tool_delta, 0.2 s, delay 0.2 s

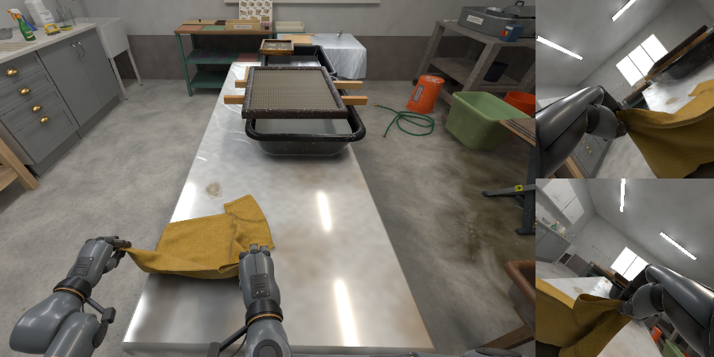R -42 515 291, -10 70 71, -9 -71 70, 0, tips 16 41 124, 24 53 125, 6 51 126, -13 48 121. L -379 566 351, 2 74 67, 0 67 -74, 0, tips 16 -46 122, 24 -56 126, 6 -45 124, -13 -47 121. Base. Head 0 42. Camera 1423, 0 67 74, 100 0 0

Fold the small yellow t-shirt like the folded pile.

R506447497501499499500t507540478i498477488m500485492r500500500 L500540503500500499500t507466480i498528487m500508495r500500500 B500500500
